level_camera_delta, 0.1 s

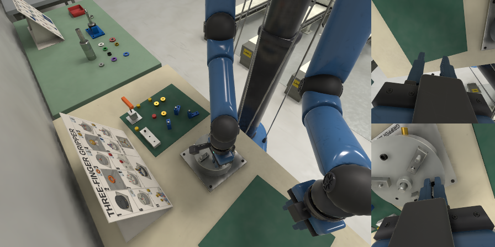R 86 671 294, 0 100 0, 35 0 -94, 9. L 247 540 90, 0 100 0, -26 0 97, 35. Base. Camera 763, -4 82 57, 100 5 0

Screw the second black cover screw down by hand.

R499500501500555499497 L500500500 B500500500
